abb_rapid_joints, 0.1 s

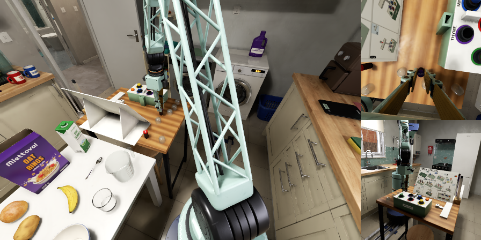R joints 23 33 112 1 34 -49, 670 -275 69, 0 1 -100, 42 -91 0, 24. Torso joints 85. Base. Camera 39 152 659, 52 -51 -69, -70 -71 0
MoveAbsJ [23.4,33.4,112.4,0.6,34.3,-49.0], vmax, fine, tool0;
g_MoveTo 24.3;
Set_torso [85.0];
Set_base [0.0,0.0,0.0];

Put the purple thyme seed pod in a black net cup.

MoveAbsJ [23.4,32.8,112.2,0.5,35.1,-49.0], vmax, fine, tool0;
g_MoveTo 20.4;
